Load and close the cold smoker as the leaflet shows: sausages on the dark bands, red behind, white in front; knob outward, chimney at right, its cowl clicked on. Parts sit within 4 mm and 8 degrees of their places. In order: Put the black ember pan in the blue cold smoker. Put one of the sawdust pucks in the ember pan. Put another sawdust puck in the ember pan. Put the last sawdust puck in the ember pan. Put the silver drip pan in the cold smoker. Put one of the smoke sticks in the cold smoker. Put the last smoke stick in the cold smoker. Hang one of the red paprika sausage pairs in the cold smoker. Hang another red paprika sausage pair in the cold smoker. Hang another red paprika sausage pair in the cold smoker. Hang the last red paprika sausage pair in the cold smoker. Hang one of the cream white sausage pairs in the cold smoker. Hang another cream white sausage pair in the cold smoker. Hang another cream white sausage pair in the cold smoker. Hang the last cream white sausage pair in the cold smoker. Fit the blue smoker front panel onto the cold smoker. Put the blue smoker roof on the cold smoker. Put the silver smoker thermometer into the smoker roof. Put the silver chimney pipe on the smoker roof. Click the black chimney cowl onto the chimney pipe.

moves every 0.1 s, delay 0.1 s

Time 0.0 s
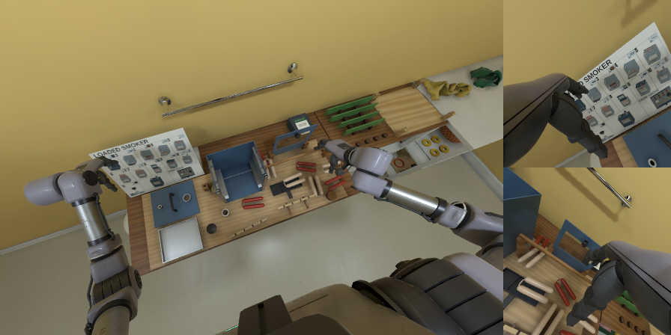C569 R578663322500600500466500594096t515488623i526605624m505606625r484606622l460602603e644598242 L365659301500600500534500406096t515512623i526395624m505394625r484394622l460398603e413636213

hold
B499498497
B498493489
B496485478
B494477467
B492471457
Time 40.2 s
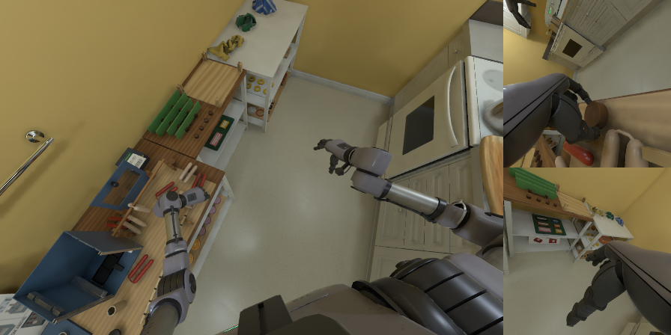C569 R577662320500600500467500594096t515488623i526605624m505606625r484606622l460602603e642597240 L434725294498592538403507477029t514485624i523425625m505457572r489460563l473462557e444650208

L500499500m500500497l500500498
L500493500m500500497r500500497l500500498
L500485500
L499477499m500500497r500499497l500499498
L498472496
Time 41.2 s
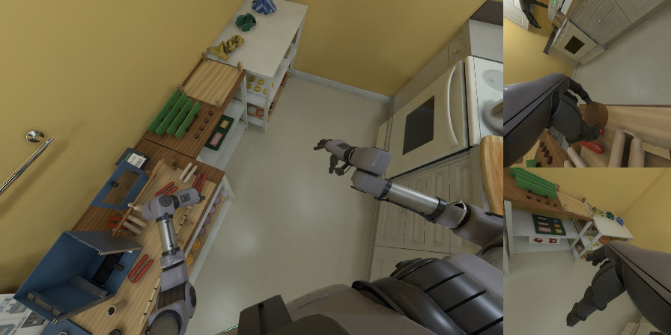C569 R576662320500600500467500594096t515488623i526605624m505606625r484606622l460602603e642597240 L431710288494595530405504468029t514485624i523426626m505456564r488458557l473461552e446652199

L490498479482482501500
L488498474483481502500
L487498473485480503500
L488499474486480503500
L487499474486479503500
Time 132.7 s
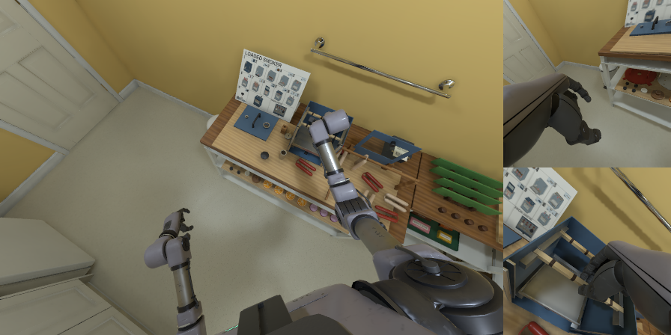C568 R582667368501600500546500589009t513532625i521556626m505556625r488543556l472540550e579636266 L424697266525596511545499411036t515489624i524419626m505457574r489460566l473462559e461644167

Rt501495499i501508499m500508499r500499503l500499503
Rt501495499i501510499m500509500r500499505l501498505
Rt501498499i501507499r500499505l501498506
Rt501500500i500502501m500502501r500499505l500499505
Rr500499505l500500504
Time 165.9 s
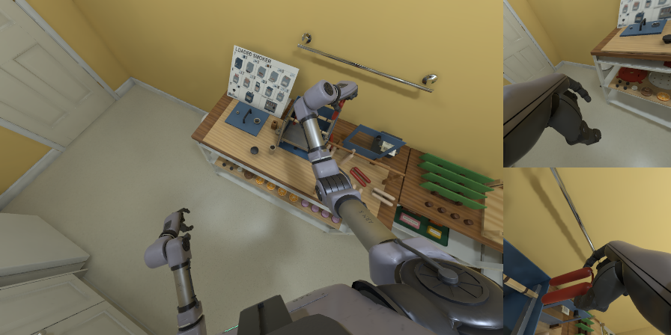C569 R594637379559581498552464577033t514513625i523577625m505545565r488542558l472539552e563627283 L427698263525596511545499411036t515489624i524419626m505457574r489460566l473462559e463645165

R497511508501500500500
hold
hold
hold
hold
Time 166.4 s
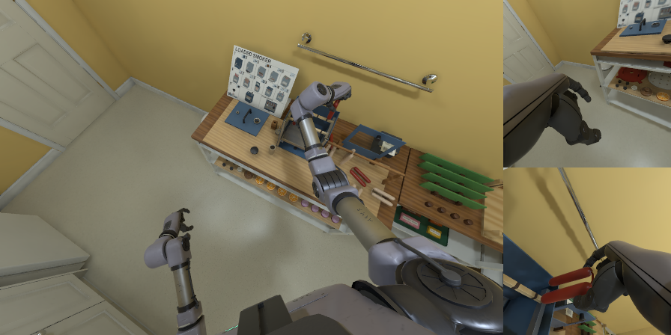C569 R593640381559581498552464577033t515513624i523577625m505545565r488542558l472539552e562626284 L427698263525596511545499411036t515489624i524419626m505457574r489460566l473462559e463645165

hold
hold
hold
hold
R501500499
hold
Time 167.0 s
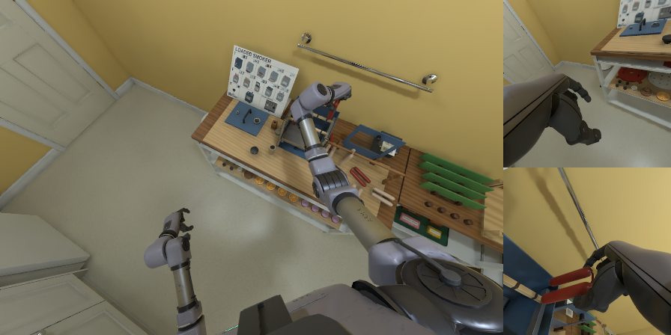C569 R593640381559581498552463577033t515513624i523577625m505545565r488542558l472539552e562626284 L427698263525596511545499411036t515489624i524419626m505457574r489460566l473462559e463645165

R501500500
hold
hold
R502503500499499504500
R503508501497498508500
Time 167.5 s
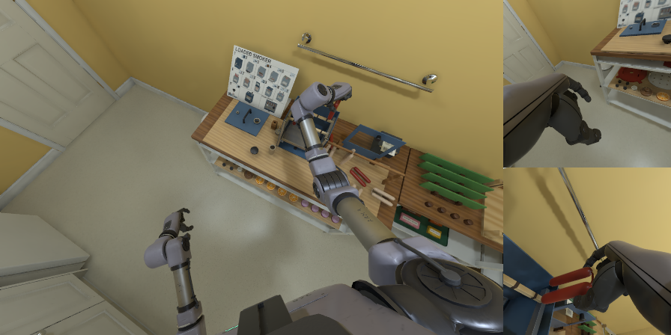C569 R593640381559581498552464577033t515513624i523577625m505545565r488542558l472539552e563626284 L427698263525596511545499411036t515489624i524419626m505457574r489460566l473462559e463645165

R504516501497498509500
R503524501498499508500
R502533501499499505500
R501537501
R500539501
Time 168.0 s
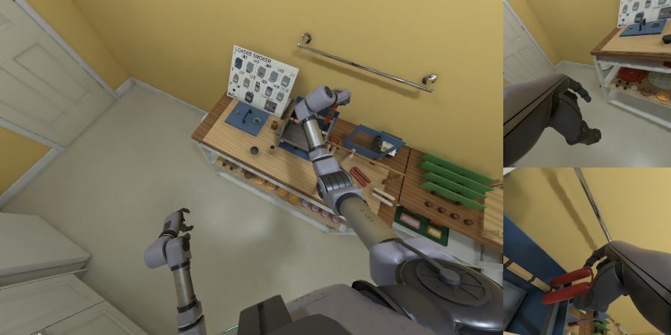C569 R595652381548588496554474580033t515513624i523577625m505545565r488542558l472539552e565627283 L427698263525596511545499411036t515489624i524419626m505457574r489460566l473462559e463645165

R500537502500500500500
R501534502
R501528501
R500522500
R500515501
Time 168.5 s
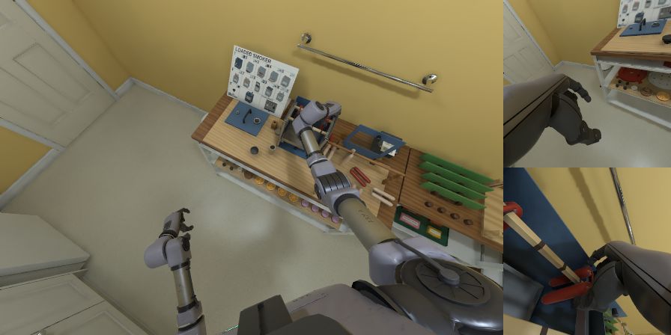C569 R595671382548588496554474580033t515513624i523577625m505545565r488542558l472539552e563627283 L427698263525596511545499411036t515489624i524419626m505457574r489460566l473462559e463645165

R500508501
hold
hold
hold
Rt501506500i500495500
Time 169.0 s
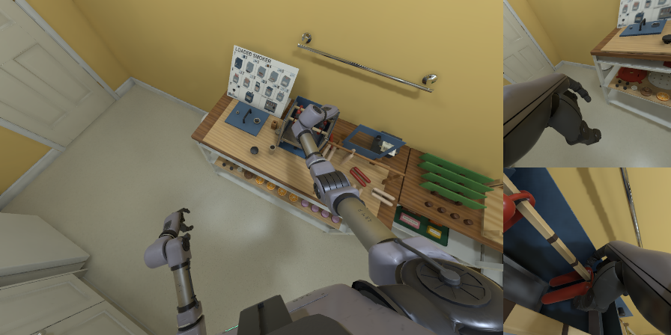C569 R595674382548588496554474580033t515513624i523577625m505545565r488542558l472539552e563627283 L427698263525596511545499411036t515489624i524419626m505457574r489460566l473462559e463645165

Rt500502500i500498500
Rt500499500i500500499
Ri500501500
Rt500499500
Rt500499500i500501500
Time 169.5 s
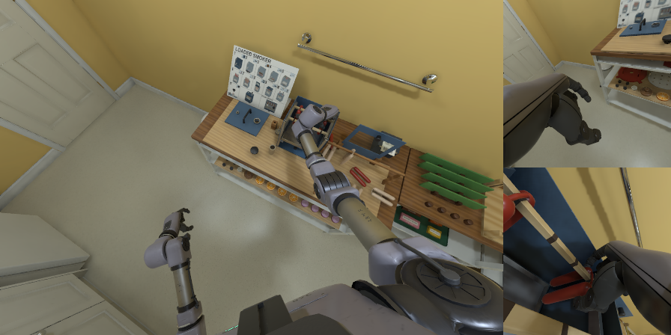C569 R595673382548588496554474580035t515511624i523579625m505545565r488542558l472539552e563627283 L427698263525596511545499411036t515489624i524419626m505457574r489460566l473462559e463645165

Rt500498500i500502500
Rt500497500i500503500
Ri500503500
Rt500499500i500503500
R500498500i500503500
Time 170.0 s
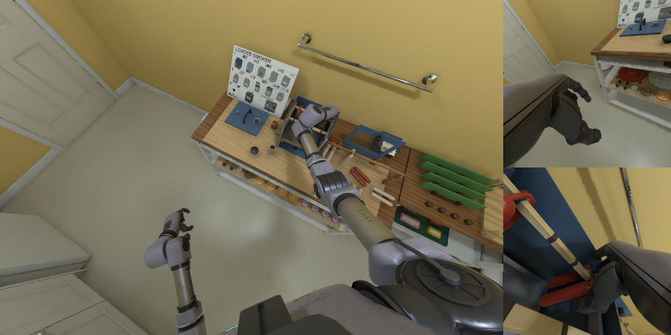C569 R595674382548588496554474580039t515508624i524580625m505545565r488542558l472539552e563627283 L427698263525596511545499411036t515489624i524419626m505457574r489460566l473462559e463645165

R500489500i500504500
R500478499
R499470497
R497466495
R494464490t500501500m500499503r500499502l500499502
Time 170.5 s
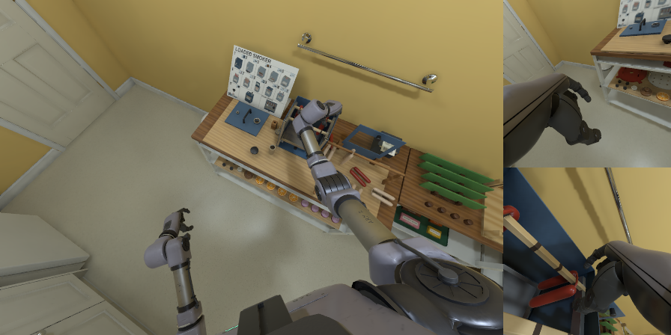C569 R594662381548588497554473580041t515508624i524584625m505545565r488542558l472539552e565629281 L427698263525596511545499411036t515489624i524419626m505457574r489460566l473462559e463645165

R492464486m500499505r500499505l500499504
R493472488i500499500m500499507r500498506l500499505
R495480492m500500506r500499505l500499504
R498490496r500499503l500499503
R499497498
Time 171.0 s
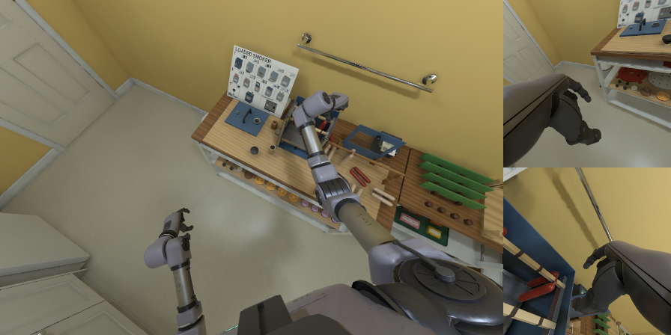C569 R591649375548588497554474580039t515509624i524583625m505544573r489540565l473538558e565631279 L427698263525596511545499411036t515489624i524419626m505457574r489460566l473462559e463645165

Rm500500501r500500501
R500500500
B499499500
B496494504
B489484510
B481473518
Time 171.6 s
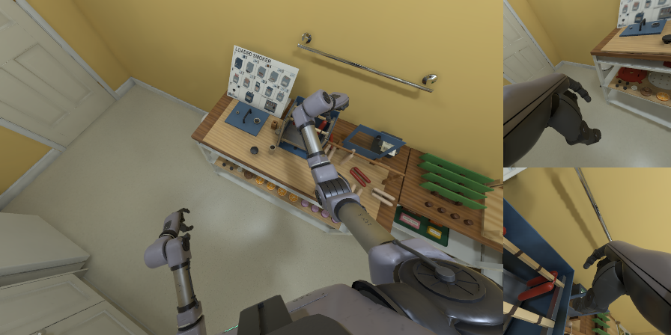C569 R593653376548588497553474580039t515509624i524583625m505544574r489540566l473537559e569635279 L429703262525596512546499411036t515489624i524419626m505457574r489460566l473462559e468650163

B474462524
B469455529
B466451532
B465449534
B466449534
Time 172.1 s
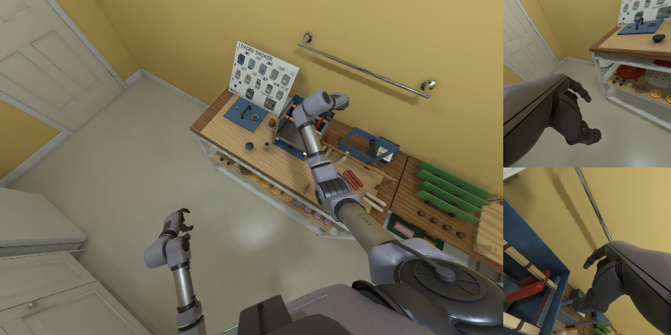C569 R596653376548588497553474581039t515509624i524583625m505544574r489540566l473537559e573635279 L433703261525596512546499411036t515489624i524419626m505457574r489460566l473462559e475650162

B469453531
B473460526
B480470519
B487481513
B494493505
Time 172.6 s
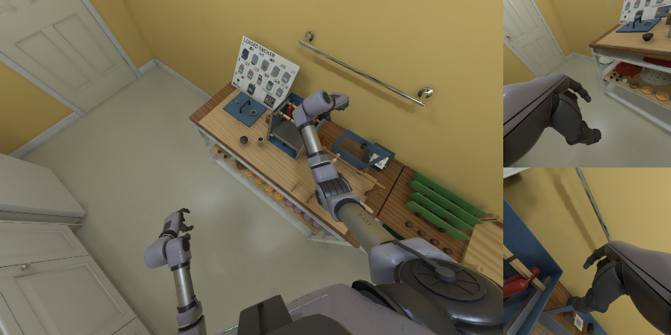C569 R591654374548587497553474581039t515509624i524583625m505544574r489540566l473537559e566636277 L428703260525596512546499411036t515489624i524419626m505457574r489460566l473462559e466650161

hold
hold
hold
hold
R500500500
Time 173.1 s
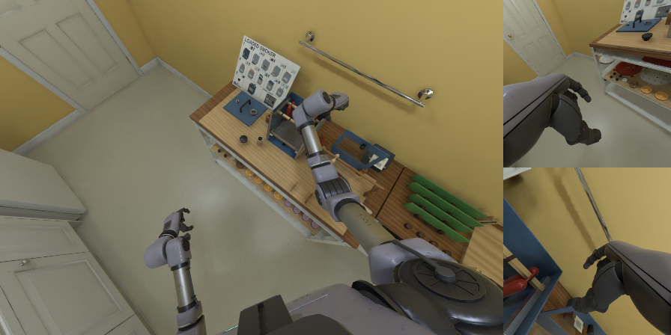C569 R592654375548588497553474580039t515509624i524583625m505544574r489540566l473537559e567636278 L428703262525596512546499411036t515489624i524419626m505457574r489460566l473462559e466650163

hold
hold
R502509488501501503500t500496500i500504500
R504518474503502505500t500495500i500506500
R507527461504504508500t500495500
R508532454505505510500
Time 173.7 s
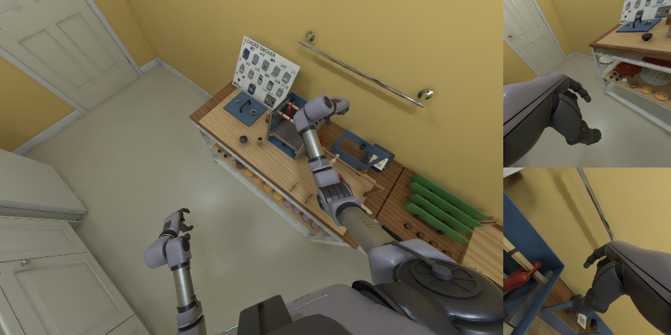C569 R591657367544590498557474578045t515505624i524588626m505544574r489540566l473537559e569640268 L426702262525596511545499411036t515489624i524419626m505457574r489460566l473462559e462649163

R509534451505505510500
R509535450505505510500
R509536450505505511500
R509535451505504511500
R509535450505504511500
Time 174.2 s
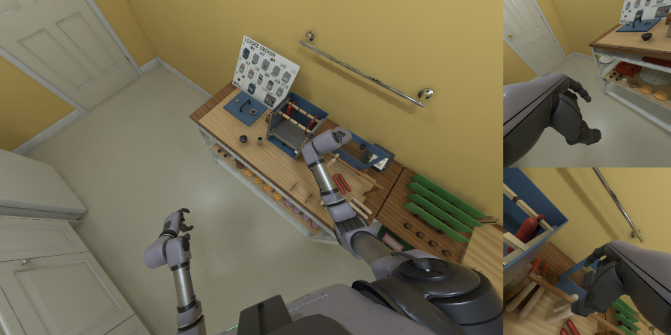C569 R597677342525597505568479571048t515503624i524589626m505544574r489540566l473537559e588649240 L428703262525596512546499411036t515489624i524419626m505457574r489460566l473462559e465650163

R510536451505505511500
R514537454506505511500
R519538457506505512500
R526541461506506512500
R531541467506506512500
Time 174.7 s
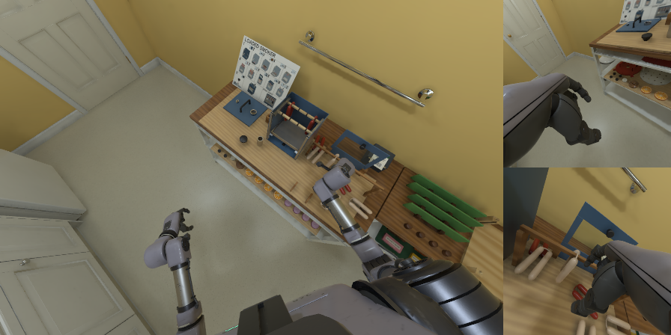C569 R603696320508599513576486563048t515503624i524589626m505544574r489540566l473537559e602645218 L428703262525596512546499411036t515489624i524419626m505457574r489460566l473462559e465650163

R538542473506505513500
R542539480507505513500
R544537487506505511500
R541533492505505510500
R532523497504503507500
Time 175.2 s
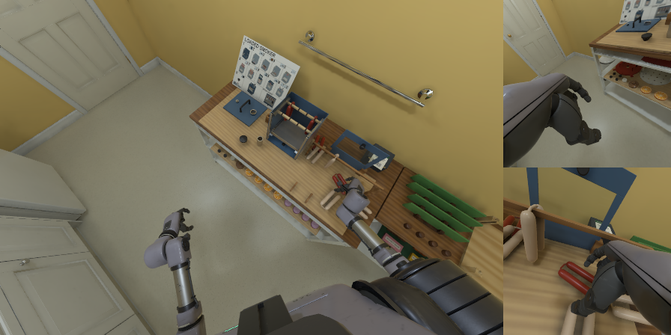C569 R623717307488596524584497554048t515503624i524589626m505544574r489540566l473537559e617634210 L428703262525596511546499411036t515489624i524419626m505457574r489460566l473462559e465650163

R523515498503502505500
R511508500
hold
hold
hold
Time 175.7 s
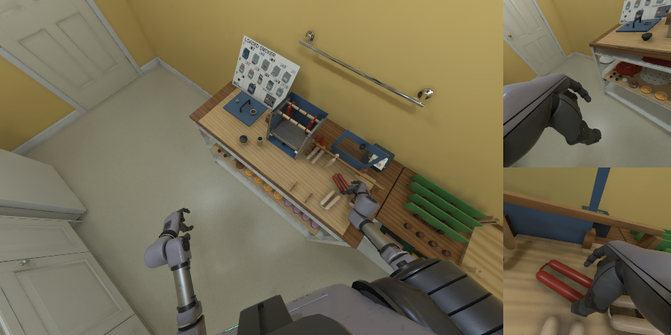C569 R632725307480594528586502552048t515503624i524589626m505544574r489540566l473537559e619633213 L428703262525596512546499411036t515489624i524419626m505457574r489460566l473462559e466650163

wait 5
R499500500
hold
hold
hold
R494503510
R488505520
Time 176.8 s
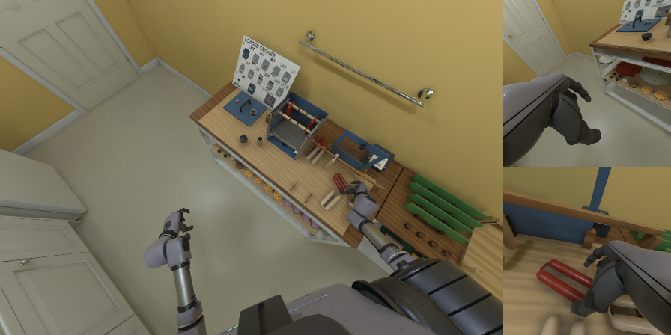C569 R631725308481594528586502551048t515503624i524589626m505544574r489540566l473537559e617634214 L429703261525596511546499411036t515489624i524419626m505457574r489460566l473462559e466650163

R485506525
R486506524t501501500i500498500
R488506520t500504500i499495500
R490505517t500504500
R494503509t500501500i500499500
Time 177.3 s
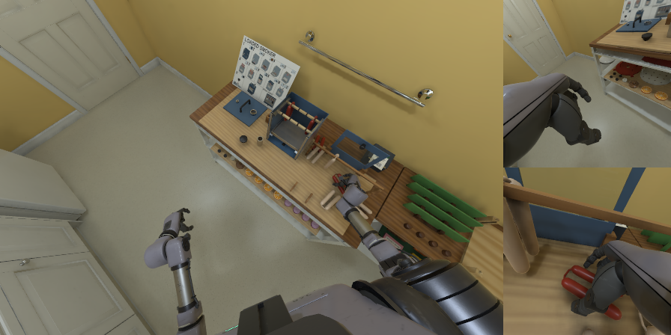C569 R625728319481594528586502551044t515505624i524585626m505544574r489540566l473537559e610641221 L428703262525596512546499411036t515489624i524419626m505457574r489460566l473462559e466650163

R498501503t500506500i499493500m500500499
Rt501513500i499486499m500500497r500500497l500500498
R500500500t501518499i499483498
Rt500499500i501506500m500500501r500500501l500500501
Rt500497500i501509500
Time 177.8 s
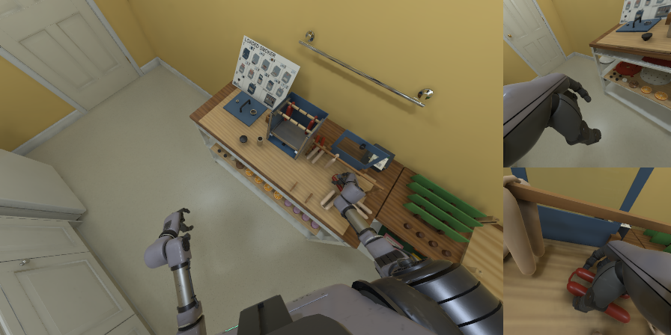C569 R624728320481594528586502551034t515511625i523578625m505544572r489540563l473537558e608642224 L428703262525596512546499411036t515489624i524419626m505457574r489460566l473462559e466650163

Rt500498500i500499500
Rt499503500i499491500m500500499r500500499l500500499
Rt500504500m500500497r500500497l500500498
Rm500500497l500500497
Rm500500497r500500497
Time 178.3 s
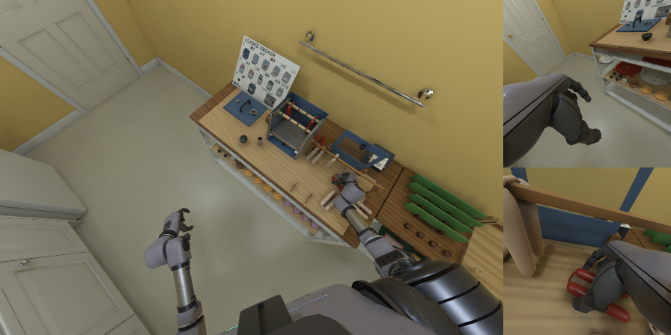C569 R624728321481594528586502551036t515509625i523577626m505544571r489540564l473537558e608642224 L428703262525596512546499411036t515489624i524419626m505457574r489460566l473462559e466650163

Rr500501498l500501498
Rt500504500m500500498
Rl500501499
hold
R500499500
R498494498
R497487496
R496484495499501497500
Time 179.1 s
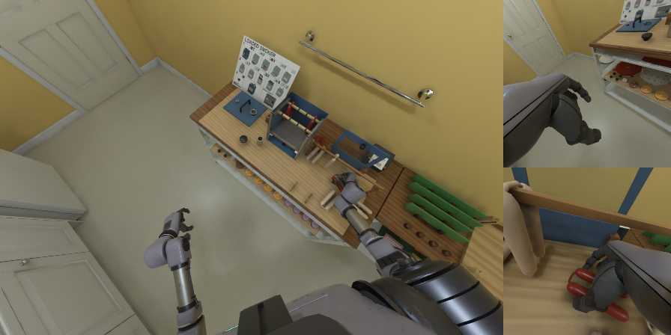C569 R623726320481594528586502551036t515510625i523577626m505544568r488541561l473539555e608641223 L428703262525596512546499411036t515489624i524419626m505457574r489460566l473462559e466650163

R494485495498501492500
R490482494497502488500
R488478491496502485500t501505500i499496500r500500499
R488475490495502483500
R487476490495502482500
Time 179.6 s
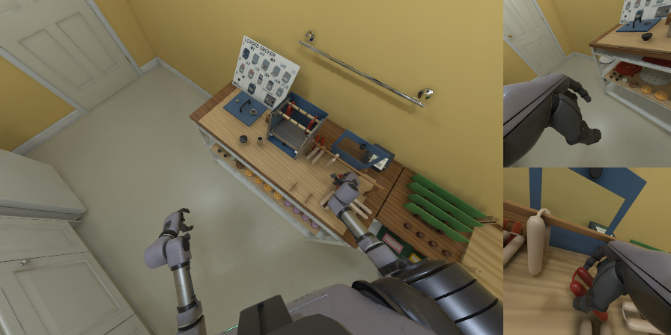C569 R619715315504597523586485549035t515510625i523577626m505544568r488541560l473539555e607642216 L428703262525596512546499411036t515489624i524419626m505457574r489460566l473462559e466650163

R488478492496502482500
R489478493496502483500
R491471495497502488500
R492462498498501494500t501505500i499494499
R488458505500499498500
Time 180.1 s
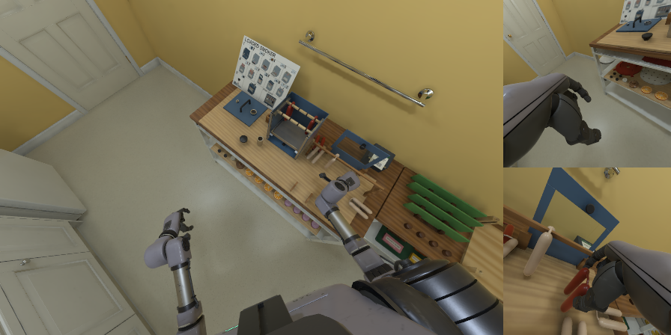C569 R615699312528595517582467548034t515511625i523576626m505544568r488541560l473539555e600645213 L428703262525596512546499411036t515489624i524419626m505457574r489460566l473462559e466650163

R481457513500498500500
R474455519501498501500
R470453521501497501500
R468453521501497501500
R468454522501497501500
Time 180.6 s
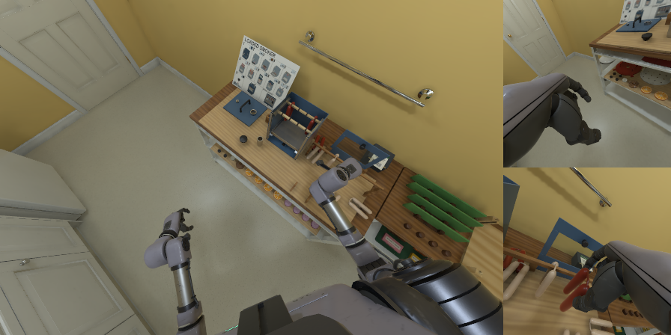C569 R603678319526595519580467551034t515510625i523576626m505544568r488541560l473539555e596647218 L428703262525596512546499411036t515489624i524419626m505457574r489460566l473462559e466650163

R469453522501497501500
R470453521500497501500
R469453522500497501500
R469453523501497501500
R469454525502497502500
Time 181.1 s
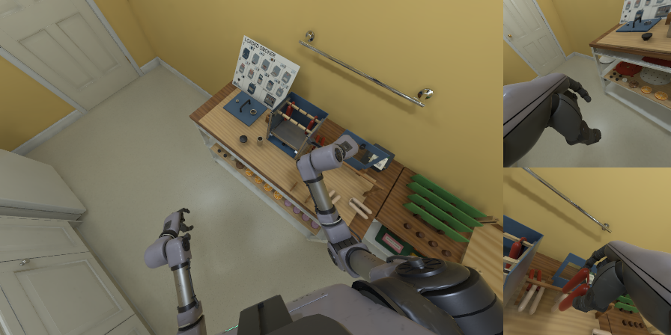C569 R586652331523595522578469555034t515510625i523576626m505544568r488541560l473539555e577652235 L428703262524596512546499411036t515489624i524419626m505457574r489460566l473462559e466650163

R471458528501497502500
R473464536501496501500
R475471545502495501500
R482485551502496501500
R488497556501496502500
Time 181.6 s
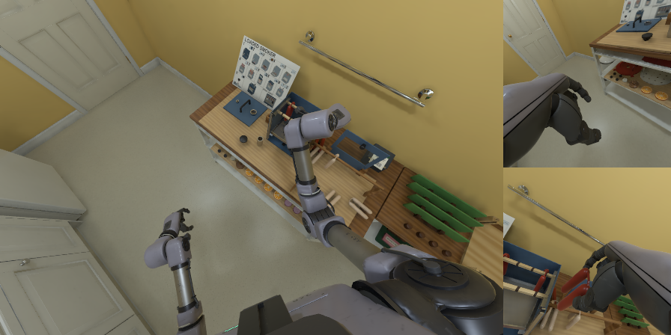C569 R570633353519595526574469560034t515510625i523576626m505544568r488541560l473539555e556645263 L428703262524596512546499411036t515489624i524419626m505457574r489460566l473462559e466650163

R495509558502496502500
R501518557502496502500
R505523551502497501500
R506523546502497501500
R504520536
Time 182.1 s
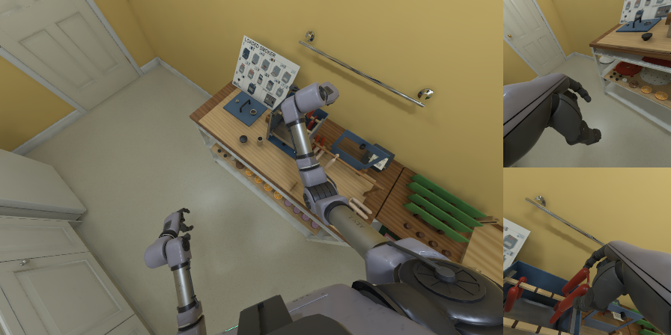C569 R569640379515595528571470563034t515510625i523576626m505544568r488541560l473539555e557637276 L428703262525596512546499411036t515489624i524419626m505457574r489460566l473462559e466650163

R504513524502498501500
R503508512
R502504503
hold
hold
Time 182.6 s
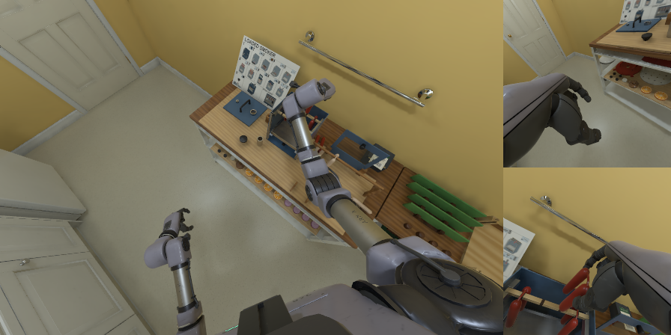C569 R570645388513595530570470565034t515510625i523576626m505544568r488541560l473539555e558633281 L428703262525596512546499411036t515489624i524419626m505457574r489460566l473462559e466650163

hold
hold
hold
R500502502497503501500t501508499i500494499
R501505503494507502500t501509499i500493499m500500498r500500499l500500499
